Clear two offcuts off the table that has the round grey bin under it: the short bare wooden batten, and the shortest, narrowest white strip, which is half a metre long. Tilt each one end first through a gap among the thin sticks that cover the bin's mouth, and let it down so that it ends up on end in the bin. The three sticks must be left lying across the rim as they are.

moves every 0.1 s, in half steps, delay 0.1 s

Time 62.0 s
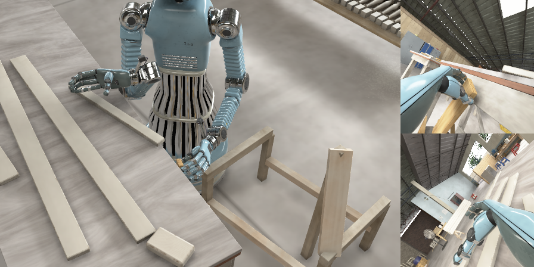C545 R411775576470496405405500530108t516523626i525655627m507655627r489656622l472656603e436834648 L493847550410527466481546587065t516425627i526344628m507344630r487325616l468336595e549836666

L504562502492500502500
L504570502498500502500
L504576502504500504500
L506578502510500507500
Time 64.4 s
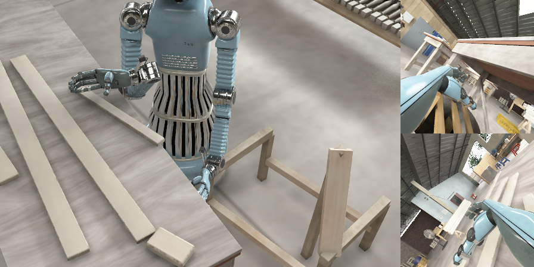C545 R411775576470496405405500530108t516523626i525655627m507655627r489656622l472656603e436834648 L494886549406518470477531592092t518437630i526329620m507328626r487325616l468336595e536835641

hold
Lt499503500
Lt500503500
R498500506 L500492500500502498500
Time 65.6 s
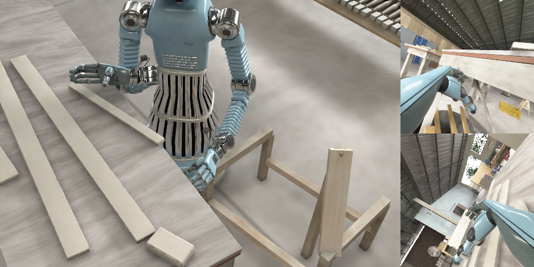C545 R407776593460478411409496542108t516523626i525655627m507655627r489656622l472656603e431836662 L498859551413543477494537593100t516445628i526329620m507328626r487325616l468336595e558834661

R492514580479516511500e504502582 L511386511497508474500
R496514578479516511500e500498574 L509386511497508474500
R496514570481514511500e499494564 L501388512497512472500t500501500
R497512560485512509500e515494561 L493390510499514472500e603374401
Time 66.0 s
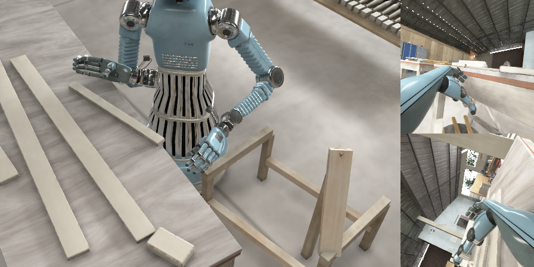C545 R406778611454461420415495552108t516523626i525655627m507655627r489656622l472656603e428836679 L501834553423561481507538592102t516447628i526329620m507328626r487325616l468336595e585820655

R500508544490508505500e518496545 L478398507502516470500
R501508528494506504500 L460410502502518468500
R499504512496504502500 L448426497502520468500
L442442497504520468500
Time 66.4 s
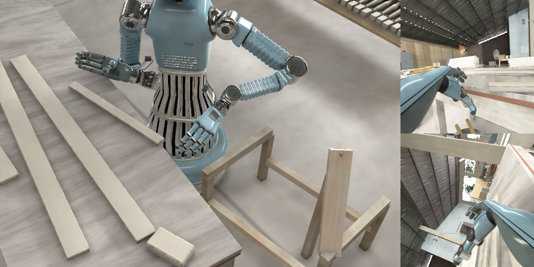C545 R406780620452454426418494557108t516523626i525655627m507655627r489656622l472656603e430835690 L495814555438578490527533591103t516448628i526329620m507328626r487325616l468336595e601792630

R498500500 L438458497506522468500
L434468499508522470500
L434474499507522472500
L436480501507522472500
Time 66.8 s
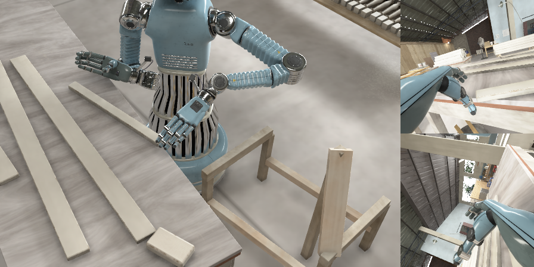C545 R406780620451453426418495557108t516523626i525655627m507655627r489656622l472656603e430835690 L481807555457590503547519586103t516448628i526329620m507328626r487325616l468336595e594773608

L438482501509522472500
L444482503509520474500
L460486504505514482500
L476492503503510490500
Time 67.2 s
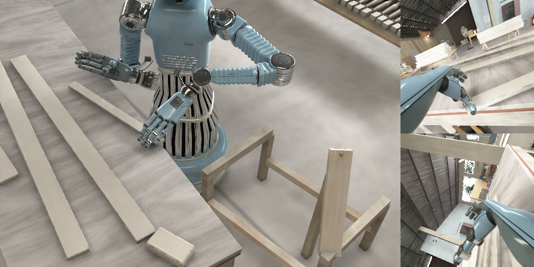C545 R406780620451453426418495557108t516523626i525655627m507655627r489656622l472656603e430835690 L470803556478596515563502578103t516448628i526329620m507328626r487325616l468336595e580763592

L488496501
L496498500500500498500
L500498500500500500500
hold
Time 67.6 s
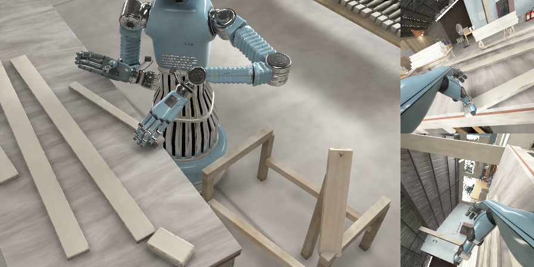C545 R406780620451453426418495557108t516523626i525655627m507655627r489656622l472656603e430835690 L468803557482597516565499576103t516448628i526329620m507328626r487325616l468336595e576760589

hold
hold
Lt500504501i500502502m500501500r500502501
Lt500512502i500507504m500505501r499523508l500507507
Lt500521501i500512506m500511502r501580504l505543521
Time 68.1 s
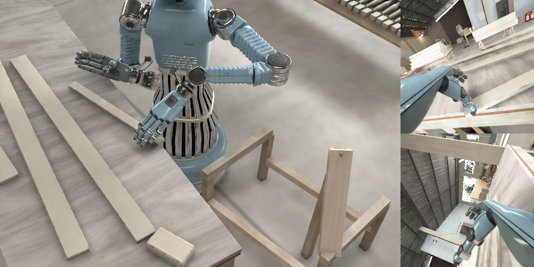C545 R406780620451453426418495557108t516523626i525655627m507655627r489656622l472656603e430835690 L468803557482597516565500576104t516449628i525330621m507329626r487326617l468336596e576760590

Lt501520499i500513505m500513501r503602472l511588505
Lt500516498m500511501r504582448l511590468
Lt500512497l510558450
Lm500503500
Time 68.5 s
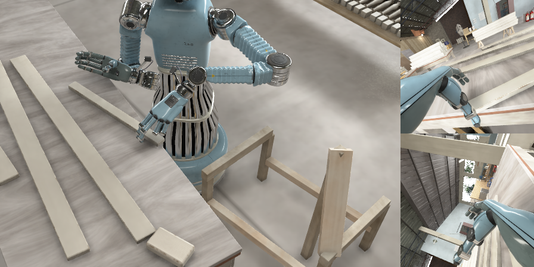C545 R406780620451453426418495557108t516523626i525655627m507655627r489656622l472656603e430835690 L468803557482597516565500576108t516471628i525344627m507343627r490434585l480431591e576760590

Lt500505498r500501494l501503487
Lr500500497
Lr500500498l501500497
L500502500t500496500i500507500m500506500l500500495
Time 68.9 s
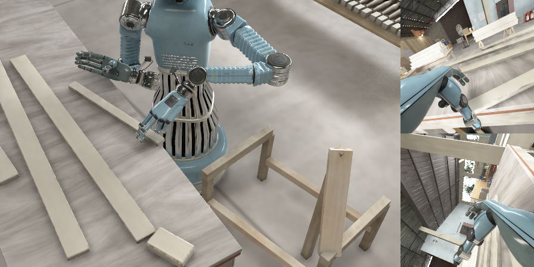C545 R406780620451453426418495557108t516523626i525655627m507655627r489656622l472656603e430835690 L468803557482597516565500576108t516476626i525344627m506345627r491436572l480439567e576760590

L502522500t500492502i500513500m500512500
L502540498498498500500t500489501i500512500m500512500e502520502
R502500500 L502544498t500490500i500512500m500512500
L500538500t500487500i500513500m500512500l501500500
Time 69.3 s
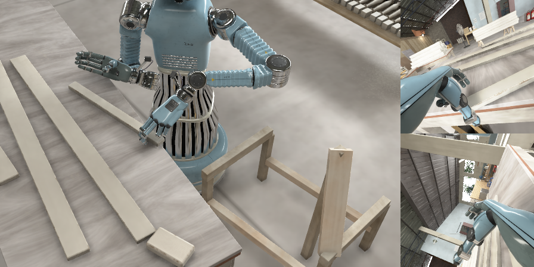C545 R406780620451453426418495557108t516523626i525655627m507655627r489656622l472656603e430835690 L468810556482597515564500576091t516466628i525358627m506358627r491437571l479439563e576764590

L502528500t500491500i500513500m500512500
L502516502i500511500m500512500
L500506502t500495498i500505500m500505500
Lt500493500i500503500m500504500
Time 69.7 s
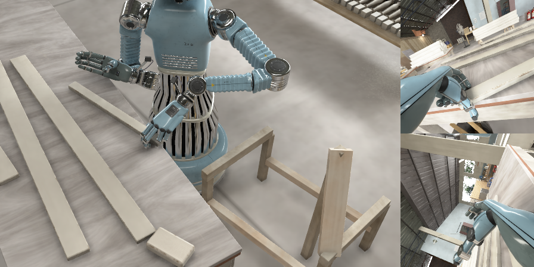C545 R406780620451453426418495557108t516523626i525655627m507655627r489656622l472656603e430835690 L468814556482597515564500577070t516458628i525372627m506371627r491437571l479439563e577767590

Lt500499500i500502500
Lt500495501i500505500m500505500r500500498l501500498
Lt500490501i500508501m500508500r500501496l501500496
Lt500488500i500508500m500509499
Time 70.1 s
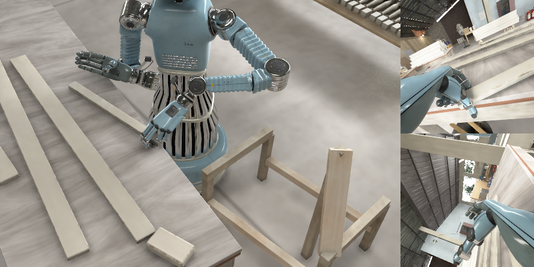C545 R406780620451453426418495557108t516523626i525655627m507655627r489656622l472656603e430835690 L468814556482597515564500577061t516453628i525376627m506375627r491437570l479439562e577767590

Lt500491500i500504500m500505500r500500496l501500496
Lt500502499i500493500m500494501r500500503l500500502
Lt500498499i500505500m500505501r499499504l501500504
Li500505500m500505500
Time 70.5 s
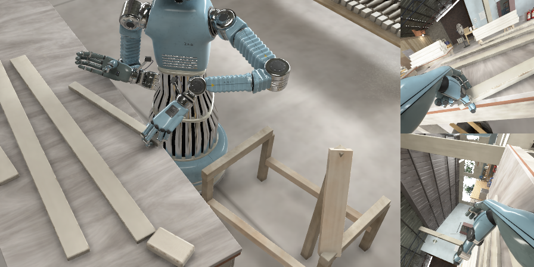C545 R406780620451453426418495557108t516523626i525655627m507655627r489656622l472656603e430835690 L468814556482597515564500577050t516445628i525378628m506379627r491438568l479439560e577767590

Li500505500m500505500l501500502
Lt500495500m500505500
Lt500497500i500502500m500502500l501500500
Lt500492500i500506499m500505499r500500497l501500497
Lt500487499i499510499m500508498r500500496l501500496
Lt500486499m500509498
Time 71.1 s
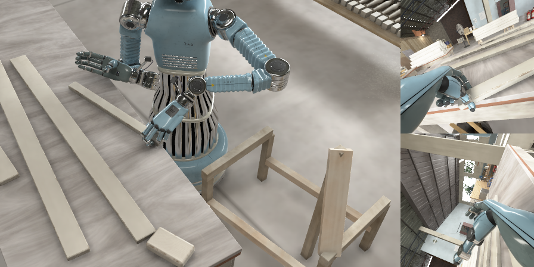C545 R406780620451453426418495557108t516523626i525655627m507655627r489656622l472656603e430835690 L468814556481597515564500577039t516440628i526385627m506385627r490437570l479439561e577767590

Lt500486498i499510499m500510498r500500496l501500496
Lr500500496
Lt501487498l501500497
Lr500500496l500500497
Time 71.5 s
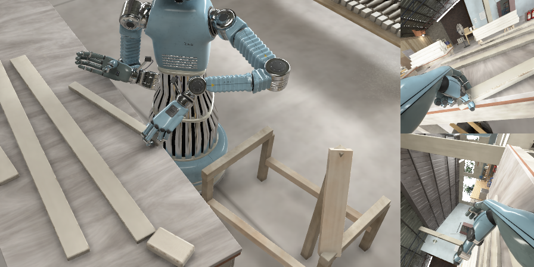C545 R406780620451453426418495557108t516523626i525655627m507655627r489656622l472656603e430835690 L468814556481597515564500577037t516439627i526385627m507385627r491438565l479439557e577767590

hold
Lr499500496l500500497
Lr499500497l501499497
hold
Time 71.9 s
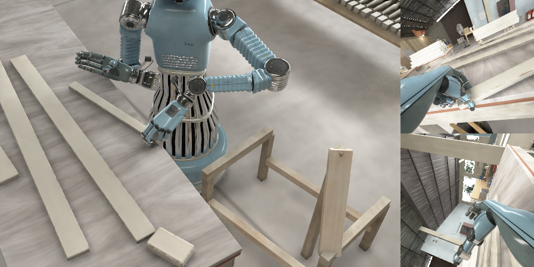C545 R406780620451453426418495557108t516523626i525655627m507655627r489656622l472656603e430835690 L468814556481597515564500577037t516439627i526385628m507385627r490438560l479438553e577767590

L498502500r500499498l500499498
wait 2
L505498488500504500500r499498499
L512498471502506500500
L521498445502510500500
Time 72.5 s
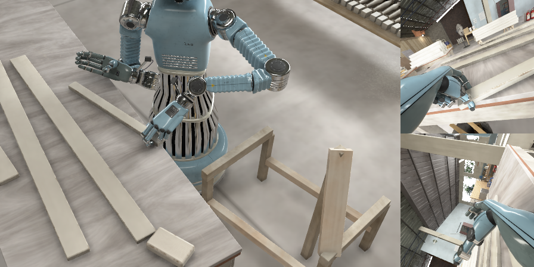C545 R406780620451453426418495557108t516523626i525655627m507655627r489656622l472656603e430835690 L468814555482597515565500576037t517439627i526385628m507385627r491437559l478438552e577767590

L530496423502514498500
L535496410500514500500
L535496404498512502500
L535496404498512500500
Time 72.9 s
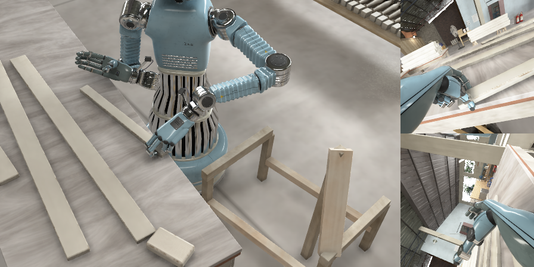C545 R406780620451453426418495557108t516523626i525655627m507655627r489656622l472656603e430835690 L474814540484597519572499569037t517439627i526385628m507385627r490436558l478438551e577761590

L533498406498510500500
L533498406498510500500
L535500408498510500500
L535502412498508500500
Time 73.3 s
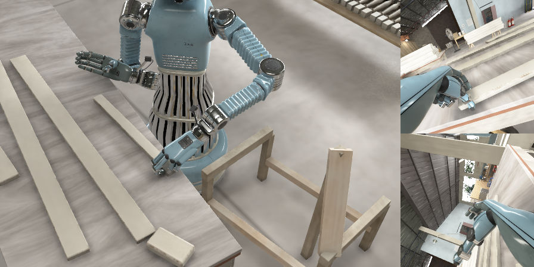C545 R406780620451453426418495557108t516523626i525655627m507655627r489656622l472656603e430835690 L482813516485597520579499561037t516438627i526386628m507386627r490436558l478438551e566767585

L532502418498506498500
L523504437498506498500
L514506459
L509504478
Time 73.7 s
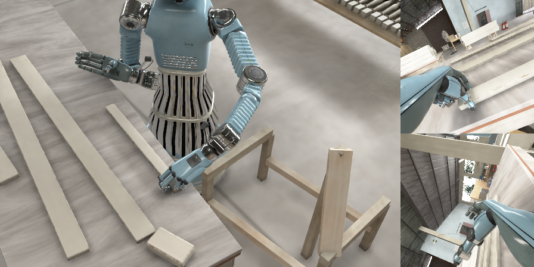C545 R406780620451453426418495557108t516523626i525655627m507655627r489656622l472656603e430835690 L487814502485597521582500557037t517439627i526386628m507386627r490436558l478438551e552768580

hold
hold
hold
Lt500493499i499505499m500506499
